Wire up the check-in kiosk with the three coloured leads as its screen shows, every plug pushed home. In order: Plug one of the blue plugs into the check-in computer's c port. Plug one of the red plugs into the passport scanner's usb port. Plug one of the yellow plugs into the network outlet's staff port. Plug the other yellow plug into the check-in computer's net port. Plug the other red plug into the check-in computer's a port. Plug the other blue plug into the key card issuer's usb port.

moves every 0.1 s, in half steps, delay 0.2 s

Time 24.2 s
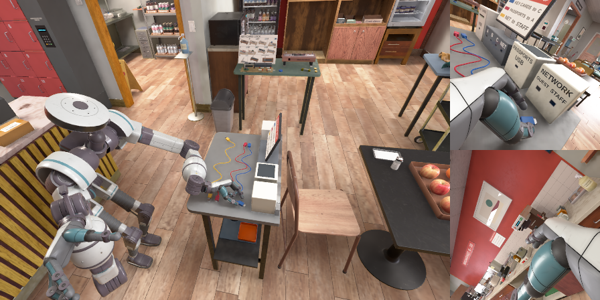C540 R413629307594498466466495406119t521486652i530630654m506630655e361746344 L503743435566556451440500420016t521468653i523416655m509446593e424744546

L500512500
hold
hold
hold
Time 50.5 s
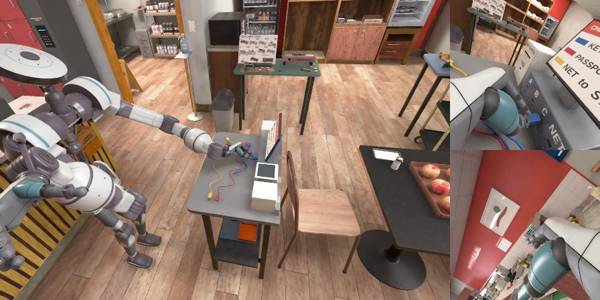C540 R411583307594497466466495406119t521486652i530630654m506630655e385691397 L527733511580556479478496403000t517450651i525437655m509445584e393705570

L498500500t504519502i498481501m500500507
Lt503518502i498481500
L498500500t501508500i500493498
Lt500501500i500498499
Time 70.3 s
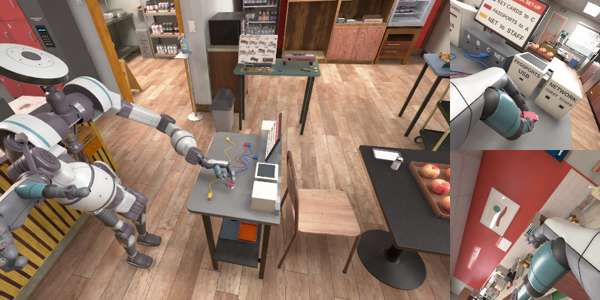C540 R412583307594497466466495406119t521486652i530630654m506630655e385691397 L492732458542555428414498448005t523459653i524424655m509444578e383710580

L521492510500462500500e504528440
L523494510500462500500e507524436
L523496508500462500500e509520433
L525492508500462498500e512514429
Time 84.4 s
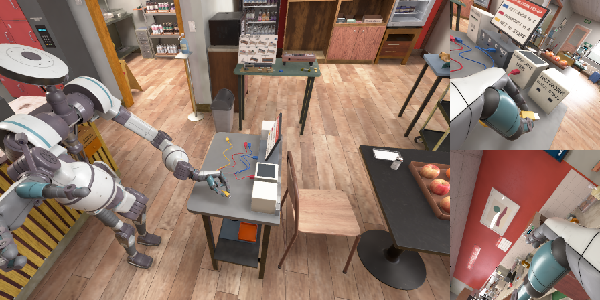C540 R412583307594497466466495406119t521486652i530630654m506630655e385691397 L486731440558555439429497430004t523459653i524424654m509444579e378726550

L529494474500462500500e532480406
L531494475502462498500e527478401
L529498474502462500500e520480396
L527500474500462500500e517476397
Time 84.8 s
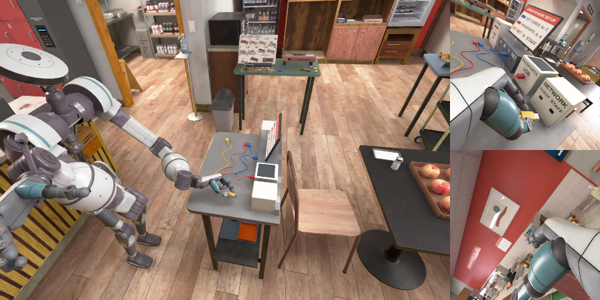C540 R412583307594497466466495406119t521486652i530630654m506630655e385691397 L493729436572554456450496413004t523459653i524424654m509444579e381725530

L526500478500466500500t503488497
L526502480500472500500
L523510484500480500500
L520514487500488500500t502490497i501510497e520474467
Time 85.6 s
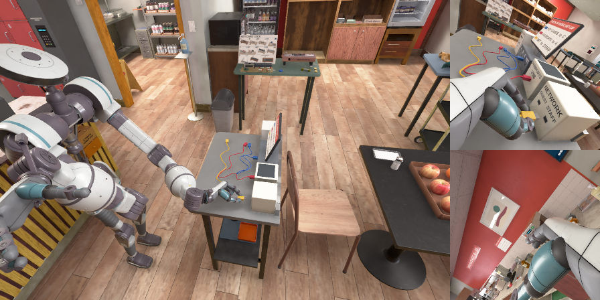C540 R413584307594498466466495406119t521486652i530630654m506630655e385691397 L504732431583554485484496401004t524459653i524424655m509444579e388715502

hold
L500500500
Lm500500501
hold
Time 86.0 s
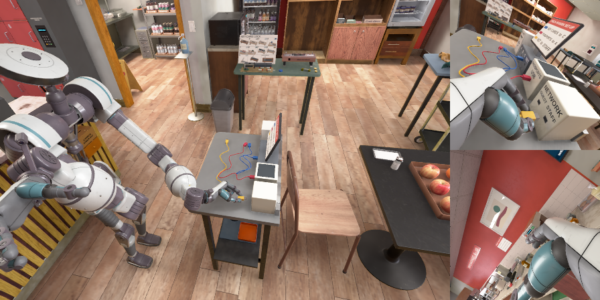C540 R412583307594497466466495406119t521486652i530630654m506630655e385691397 L503732431582555485484496401005t524459653i524423654m509444579e388715502

hold
hold
hold
L509502495502502500500e509490497
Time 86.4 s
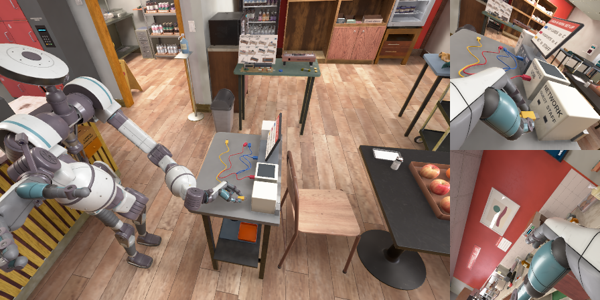C540 R413583307594497466466495406119t521486652i530630654m506630655e385691397 L504732431582555485484496401005t524460653i524423654m509444580e388715502

L518504491e517482497
L522502492500502500500e517482495
L519506495500502500500e513488496
L516504499e512488502
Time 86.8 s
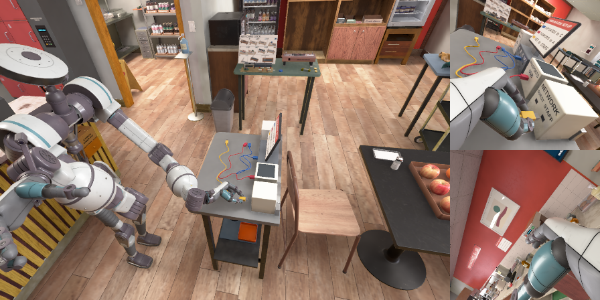C540 R412583307594497466466495406119t521486652i530630654m506630655e385691397 L506732430582555484483497401005t524460653i524423654m509444580e390713502

L514506502e513488504
L512506502
L510508504
L508502501
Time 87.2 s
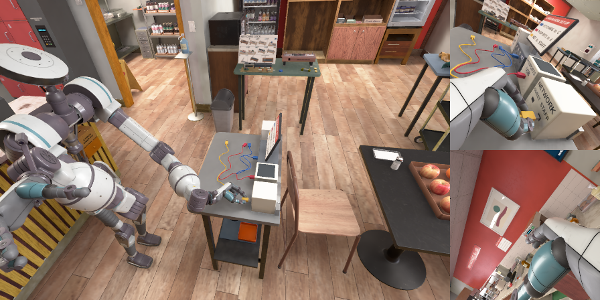C540 R413583307594497466466495406119t521486652i530630654m506630655e385691397 L509734429582554484483497402005t524460653i524423654m509444580e393711501

L506500499
hold
L500500498
hold
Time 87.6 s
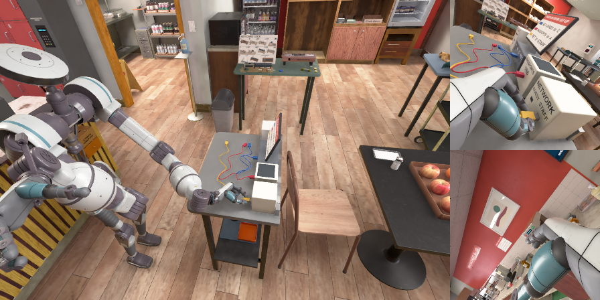C540 R413583307594497466466495406119t521486652i530630654m506630655e385691397 L511734429582555484483497402005t524460653i524423654m509444580e394710501

hold
hold
hold
hold
hold
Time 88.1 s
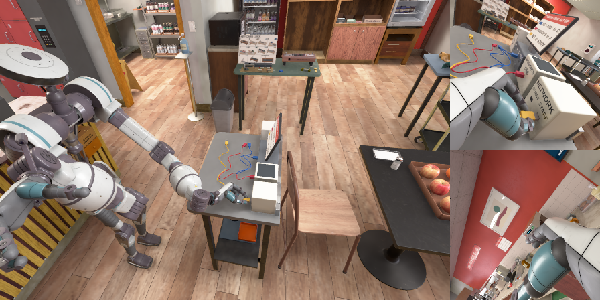C540 R413583307594498466466495406119t521486652i530630654m506630655e385691397 L511734429582555484483497402005t524460653i524423654m509444580e394710501

hold
hold
hold
hold
L506502499500498500500t501493499i501507499e507490495
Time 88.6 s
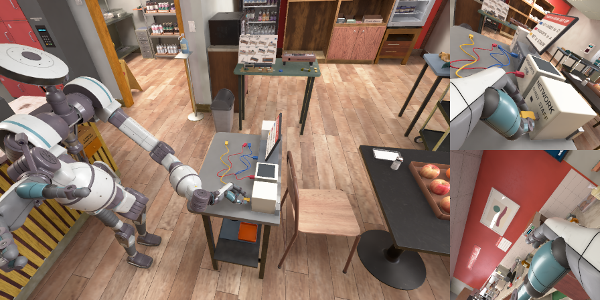C540 R413583307594498466466495406119t521486652i530630654m506630655e385691397 L511734429582555484483497402005t524460653i524423654m509444580e394710501

L511502498498494502500t501492498i501508498e514480490
L513500496494494501500m500500499e516478491
L513500496491496503500t501491497i501510497e513482496
L512502498491498503500t501492498i501508498e512486500
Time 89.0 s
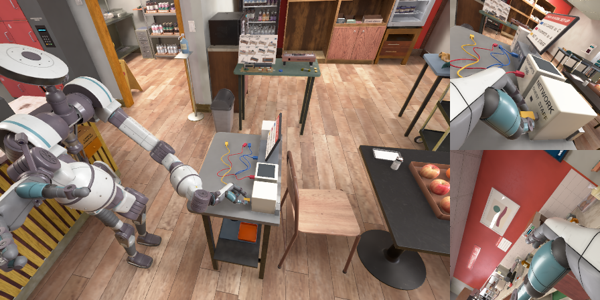C540 R412583307594497466466495406119t521486652i530630654m506630655e385691397 L512734429582555485485496401005t524459653i524423655m509444580e395708500

L512500498491498503500t501490497i501510497e514486500
Lt502488497i502512497e508490499
L506502499t502486496i502514496
Lt503484495i503516495
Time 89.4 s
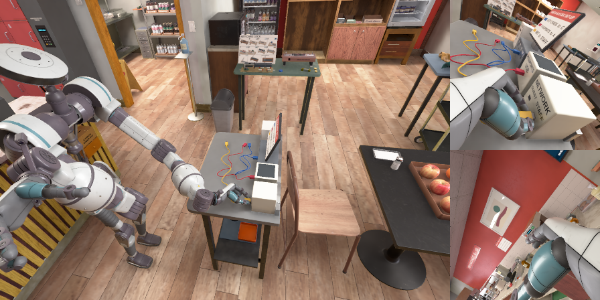C540 R412583307594497466466495406119t521486652i530630654m506630655e385691397 L514734429582555484487490401005t524459653i524424654m509444579e398705499

Lt503482494i503518494
Li503519494
Lt503482494
L502502500
L500500500
hold
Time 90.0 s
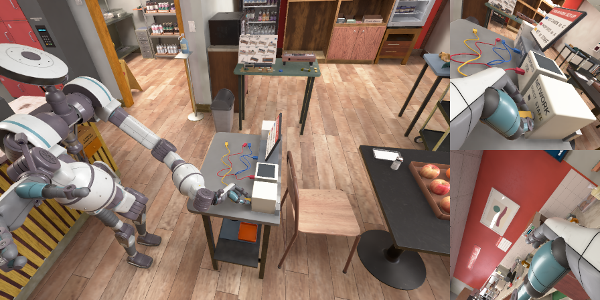C540 R412583307594497466466495406119t521486652i530630654m506630655e385691397 L514734428582555484487489401004t523458653i524424655m509444579e398704499

hold
Lt503484495i503517494
Lt502485496i502515495
Lt502491498i501509498
Lt500497499i500503499
Lt500500499i500499500
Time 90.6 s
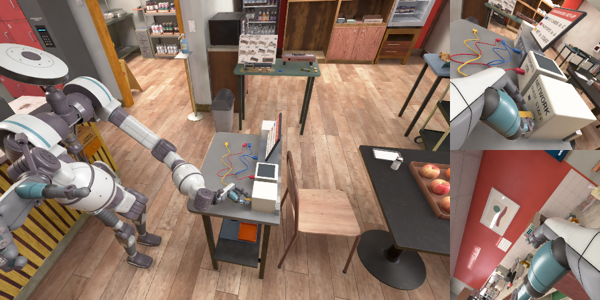C540 R412583307594497466466495406119t521486652i530630654m506630655e385691397 L514734429582555483487489401004t524459653i524424654m509444579e398704500

hold
Lt500501500
L500500500i500499500
Lt500502500i499498500
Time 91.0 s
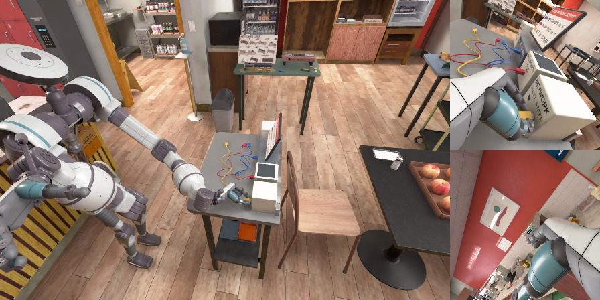C540 R413583307594498466466495406119t521486652i530630654m506630655e385691397 L514734428582555483487489401007t523460653i523422655m509444579e398704500

Li500498500
hold
Lt499502500m500500502
Lm500502509
L495500503506506499500m500502510
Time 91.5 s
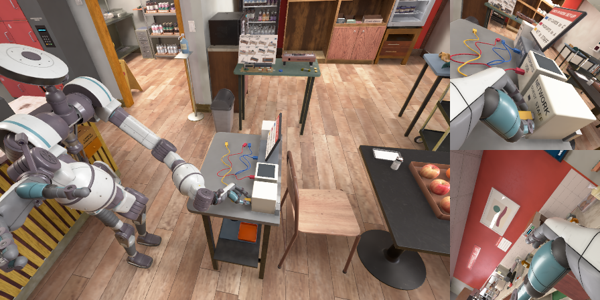C540 R413583307594498466466495406119t521486652i530630654m506630655e385691397 L514734429582555483487489401010t523462653i523420655m509444579e398704500

L490502509512510498500t499501501m500500509
L488504512514512498500m499499506
L488502510512512498500m500500503
L493500505508508499500m500500502
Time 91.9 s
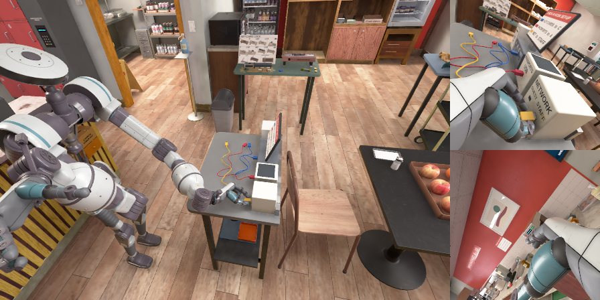C540 R413584307594498466466495406119t521486652i530630654m506630655e385691397 L512735429581556483483495402011t522464653i524420655m509446589e398705502

Lm500500502
hold
hold
Lt500497500i500502500
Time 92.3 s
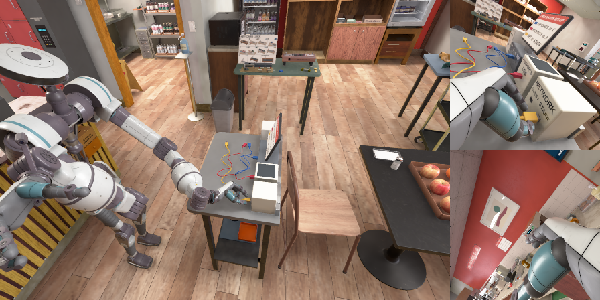C540 R413583307594497466466495406119t521486652i530630654m506630655e385691397 L511735431581556482478500402011t522464654i524420655m509446593e398707506

Lt499494500i500505500
Lt499494500
Lt499497500i500505500
Lt501495499i501504499m500500499
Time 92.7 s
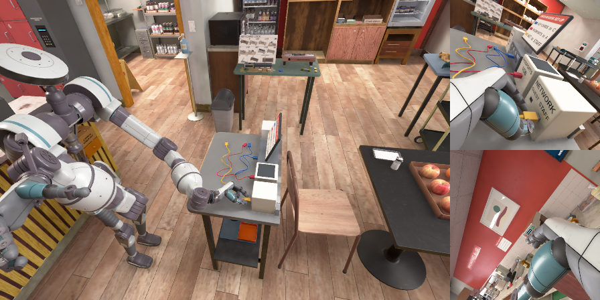C540 R413583307594498466466495406119t521486652i530630654m506630655e385691397 L511735430581556482478500402007t521461654i523423655m509446593e398707506

Lt502488496i502511496m500500497
Lt502481493i503518493m500501496
Lt502480493i503519493m500500496
Lm500500496
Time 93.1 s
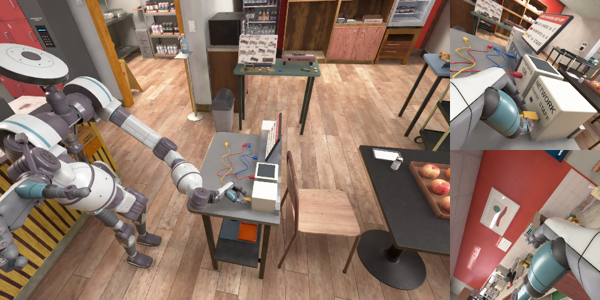C540 R413583307594498466466495406119t521486652i530630654m506630655e385691397 L511735430581556482478500402004t521459653i524424655m509446591e398707506

Li503519494m500500496
Lm500500496
Lm500500496
hold
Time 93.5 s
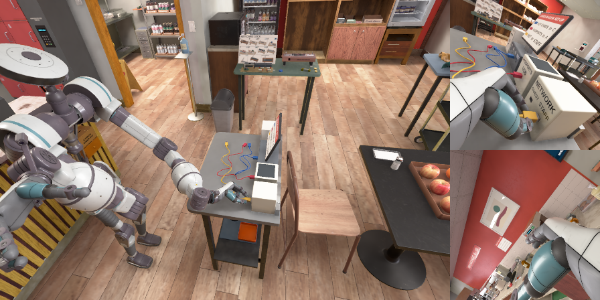C540 R413583307594498466466495406119t521486652i530630654m506630655e385691397 L511735430581556482478500402003t521459653i524425655m509446586e398707506

L504500499496498499500m500500496
L509500497494498501500
Lm500500497
L506500499498500502500m500499498
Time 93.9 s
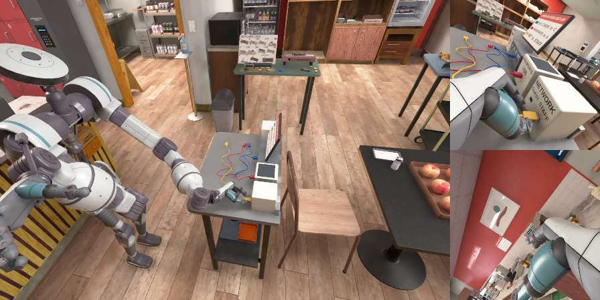C540 R413583307594498466466495406119t521486652i530630654m506630655e385691397 L512735430581556482479498402003t521458653i524424655m509446582e397707506

hold
L504502499
hold
L507502495
L507502493
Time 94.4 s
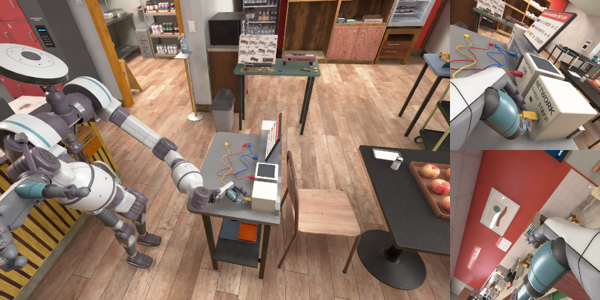C540 R412583307594497466466495406119t521486652i530630654m506630655e385691397 L512735430580556481479497402003t520458653i524424655m509445579e397707506

L510500491
L512500492t505481494m500500499
L513502494
L515504496
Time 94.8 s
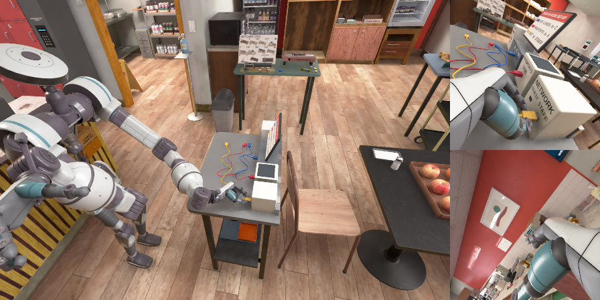C540 R412583307594497466466495406119t521486652i530630654m506630655e385691397 L512735430580556481479497402003t520458653i524424655m509445579e398707505

L514504498
L512502498
L515502496
L517504495
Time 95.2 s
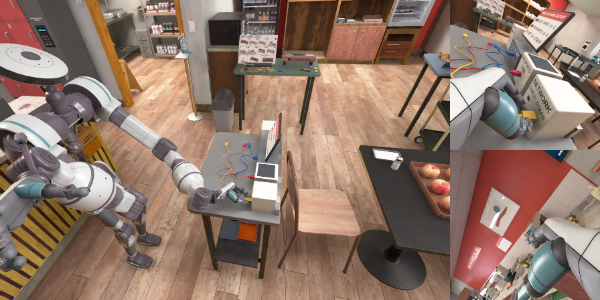C540 R412583307594497466466495406119t521486652i530630654m506630655e385691397 L513735429580556481479497402003t521458653i524424655m509445579e398706504

hold
L508504499
hold
hold
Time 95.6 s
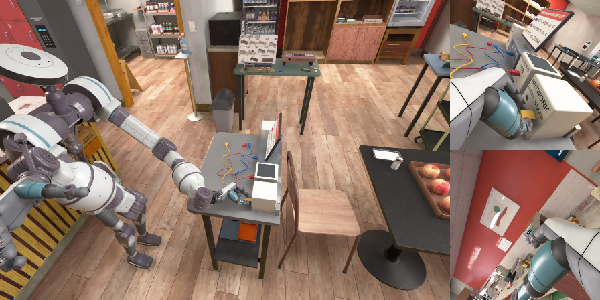C540 R412583307594497466466495406119t521486652i530630654m506630655e385691397 L514735429580556481479497402003t521458653i524424655m509445578e398705503

L504502501t503486496i502515495
L502500500t501495499i501505499
Lt500501500i500499500
L502494500
L498482502i500499500e507494509
L489466504t500500499e509496518
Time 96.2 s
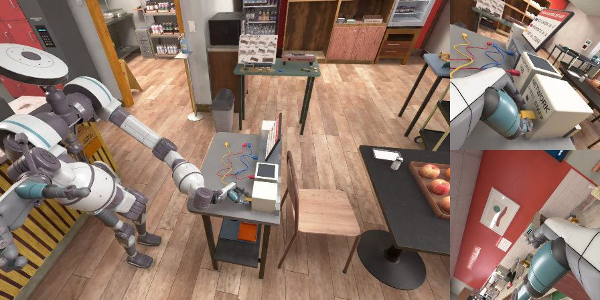C540 R413583307594498466466495406119t521486652i530630654m506630655e385691397 L514734429580556481479497402005t521459653i524423655m509445578e398705503

L476454520t500502500i499497500
L463454540502502502500t500507500i499494500m500500502
L456452566502502502500t500507501m500501509
L455454586501504504500t501506500m500500507e495520601
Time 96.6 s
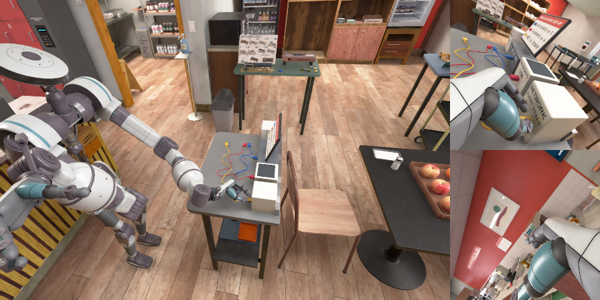C540 R413584307594498466466495406119t521486652i530630654m506630655e385691397 L512728431580556481479497402007t521460653i523422655m509445578e399705507

L455464600503504507500m500500504e494518610
L458468602503504505500m500502505e490514610
L460474603503502505500m500502505e484512607
L462472603503502505500e482506605
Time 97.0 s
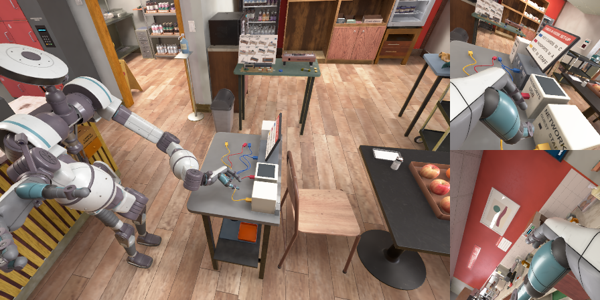C540 R413583307594497466466495406119t521486652i530630654m506630655e385691397 L502719447578559479476497403017t521468653i523416655m509445586e398710527

L462474605503502505500m500500503e478502606
L462478607503502505500m500499502e474500605
L463480609501502504500e470496606
L466482608501502504500m500499501e468490606
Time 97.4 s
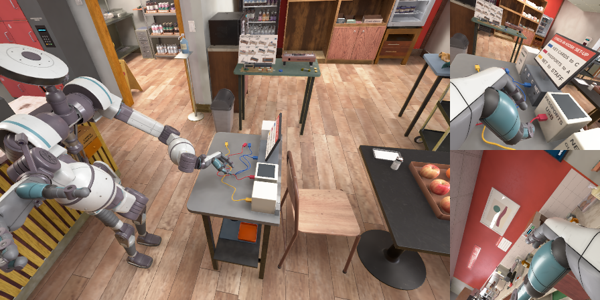C540 R413584307594497466466495406119t521486652i530630654m506630655e385691397 L493713468576562479474499403016t521468653i523416655m509447591e394712550

L466482608503502505500e464486605
L466480608e460482605
L466482608502502502500e456478604
L466484608502502502500e452472603
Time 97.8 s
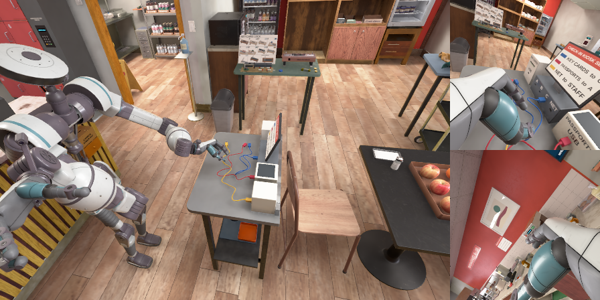C540 R413583307594497466466495406119t521486652i530630654m506630655e385691397 L486709491574564478472499404016t521468653i523416655m509446592e387710572

L466484608501502504500e450466603
L466484608e446458602
L466486608502500502500e442452602
L468484604e439444599
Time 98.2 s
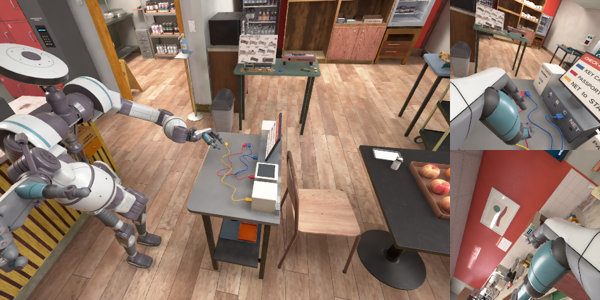C540 R413583307594497466466495406119t521486652i530630654m506630655e385691397 L478705514572565477471499404016t521468653i523416655m509446592e377704594

L469486598502502502500e440438591
L473488587e443436584
L478492571e454442565
L485492554e465450549
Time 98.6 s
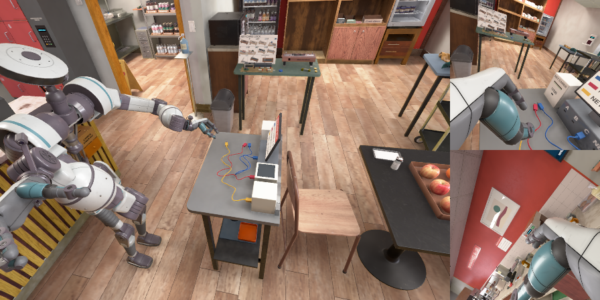C540 R413583307594497466466495406119t521486652i530630654m506630655e385691397 L471702536571566477470500405016t521468653i523416655m509446592e364693615

L493496529
L498498510
hold
hold
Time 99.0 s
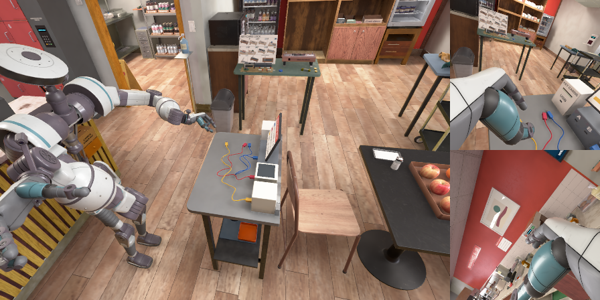C540 R412583307594497466466495406119t521486652i530630654m506630655e385691397 L468701548571566477469500405016t521468653i523416655m509446592e356682626

hold
B500501500
B500504500
B500506500
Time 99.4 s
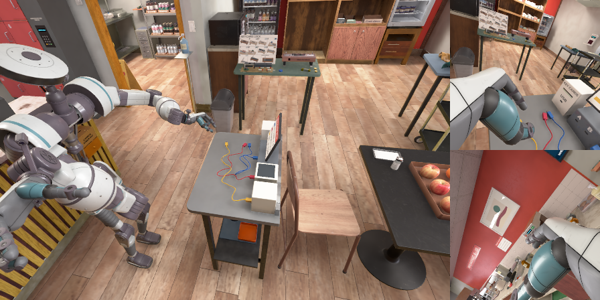C540 R413583307594498466466495406119t521486652i530630654m506630655e385691397 L468701548571567477469500405016t521468653i523416655m509446592e356682626

L500502502 B501509500
B501511500
B501514500
B501516500
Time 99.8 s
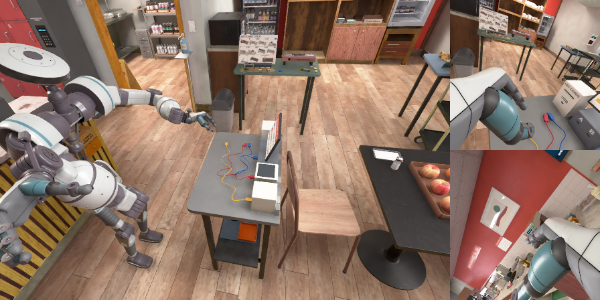C540 R413583309594497466466495406119t521486652i530630654m506630655e386691399 L468701550571567477469500405016t521468653i523416655m509446592e357682629

B501519499
B501521499
B502523500
B502525500
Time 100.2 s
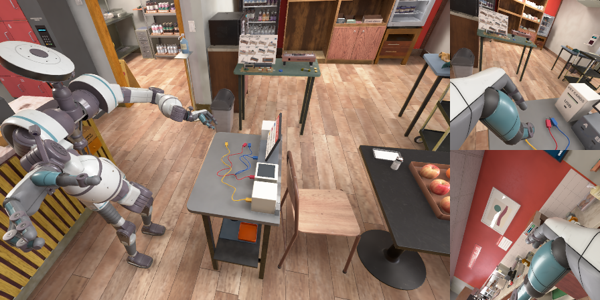C540 R415584316594497466466495406119t521486652i530630654m506630655e388691406 L470701557571567477469500405016t521468653i523416655m509446592e359682635

B502527500
B502529499
B502531500
B502533500
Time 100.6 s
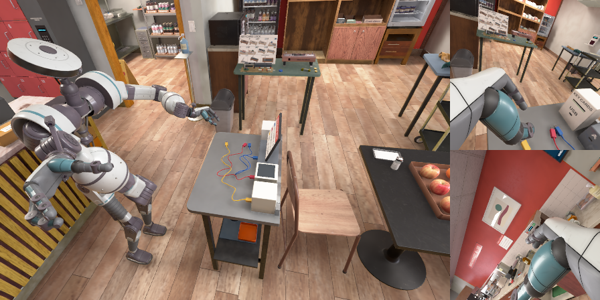C540 R418584327594498466466495406119t521486652i530630654m506630655e391691416 L473701568571567477469500405016t521468653i523416655m509446592e362682645

B502535500
B502536499
B502537499
B503538499
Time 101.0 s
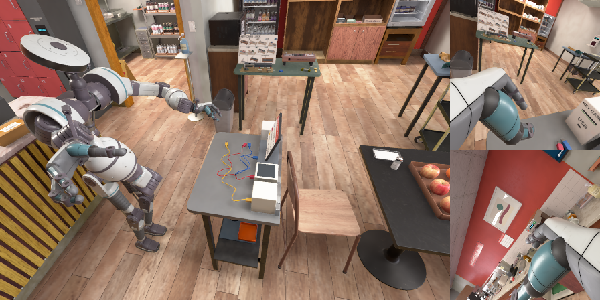C540 R422583340594497466466495406119t521486652i530630654m506630655e394691429 L477701581571567477469500405016t521468653i523416655m509446592e366682658

B503539500
B503539500
B502540499
B502541499
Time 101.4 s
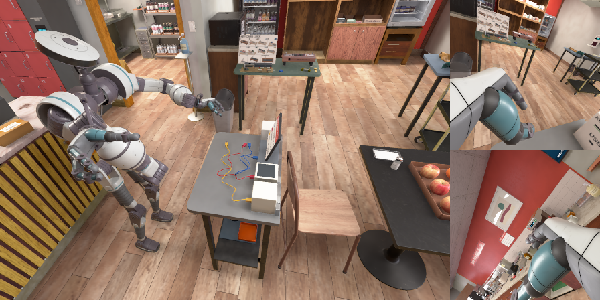C540 R426583356594497466466495406119t521486652i530630654m506630655e399691444 L482701597571567477469500405016t521468653i523416655m509446592e371682674

B503541499
B503541500
B503541500
B503541500
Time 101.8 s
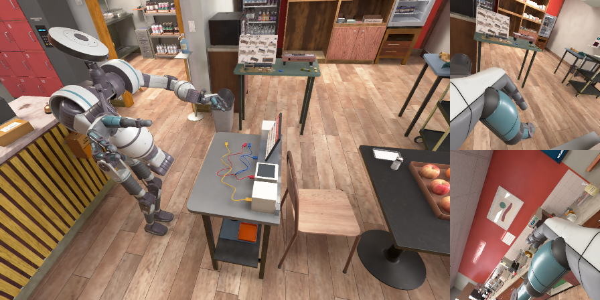C540 R430583372594497466465495406119t521486652i530630654m506630655e403691461 L487701613571567477469500405016t521468653i523416655m509446592e376682690

B503541499
B502541499
B502540499
L500500500 B502539500
